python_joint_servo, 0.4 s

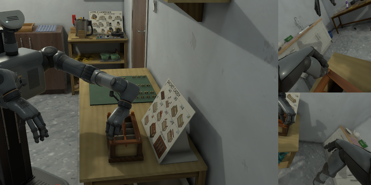R joints 26 65 5 124 63 -98 35, 534 -336 273, 0 0 -100, 100 0 0, 96, tips 17 -13 122, 29 106 123, 6 107 125, -18 107 121. L joints 75 19 -40 49 92 -79 -45, 679 -27 139, -10 -8 -99, -13 99 -7, 1, tips 17 -39 123, 24 -53 124, 6 -61 126, -13 -41 61. Torso joints 536. Base. Camera 1363 -1010 879, -45 80 -40, 87 49 2
right.servo_j([0.451, 1.141, 0.082, 2.162, 1.093, -1.712, 0.617])
right.gripper.move(0.096)
right.move_thumb(0.017, -0.013, 0.122)
right.move_index(0.029, 0.106, 0.123)
right.move_middle(0.006, 0.107, 0.125)
right.move_ring(-0.018, 0.107, 0.121)
left.servo_j([1.314, 0.340, -0.702, 0.854, 1.607, -1.381, -0.783])
left.gripper.move(0.001)
left.move_thumb(0.017, -0.039, 0.123)
left.move_index(0.024, -0.053, 0.124)
left.move_middle(0.006, -0.061, 0.126)
left.move_ring(-0.013, -0.041, 0.061)
torso.move(0.536)
base.move(0.000, 0.000, 0.000)

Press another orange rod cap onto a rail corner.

right.servo_j([0.452, 1.141, 0.081, 2.161, 1.093, -1.712, 0.617])
left.servo_j([1.326, 0.325, -0.695, 0.808, 1.622, -1.397, -0.797])
left.gripper.move(0.000)
left.move_thumb(0.017, -0.043, 0.122)
left.move_index(0.024, -0.052, 0.124)
left.move_middle(0.006, -0.056, 0.124)
